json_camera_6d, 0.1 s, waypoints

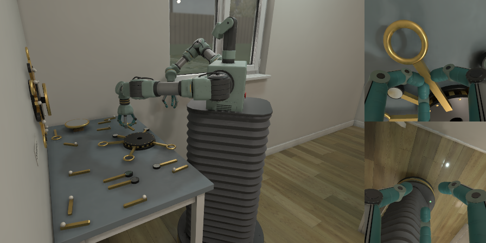R -83 -118 1692, -1 94 35, 94 -11 31, 48, tips 0 -32 146, 28 16 146, -27 16 146. L -337 37 1392, 0 94 35, 78 -22 59, 8, tips 0 17 132, 6 -7 130, -6 -7 130. Base. Camera 1404, 1 -94 -35
{"right": {"position": [-0.083, -0.118, 1.692], "rotation": [-0.327, -0.331, 0.885, 0.945, -0.108, 0.309], "gripper": 0.048, "thumb": [0.000, -0.032, 0.146], "index": [0.028, 0.016, 0.146], "middle": [-0.027, 0.016, 0.146]}, "left": {"position": [-0.337, 0.037, 1.392], "rotation": [-0.626, -0.270, 0.732, 0.780, -0.217, 0.587], "gripper": 0.008, "thumb": [0.000, 0.017, 0.132], "index": [0.006, -0.007, 0.130], "middle": [-0.006, -0.007, 0.130]}, "base": [0.000, 0.000, 0.000]}

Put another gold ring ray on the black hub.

{"right": {"position": [-0.083, -0.118, 1.692], "rotation": [-0.324, -0.336, 0.884, 0.946, -0.104, 0.307], "gripper": 0.047, "thumb": [0.000, -0.032, 0.147], "index": [0.027, 0.016, 0.145], "middle": [-0.027, 0.016, 0.147]}, "left": {"position": [-0.336, 0.051, 1.420], "rotation": [-0.529, -0.299, 0.794, 0.849, -0.181, 0.497], "gripper": 0.000, "thumb": [0.000, 0.007, 0.127], "index": [0.000, 0.000, 0.124], "middle": [0.001, 0.000, 0.123]}, "base": [0.001, 0.000, 0.001]}
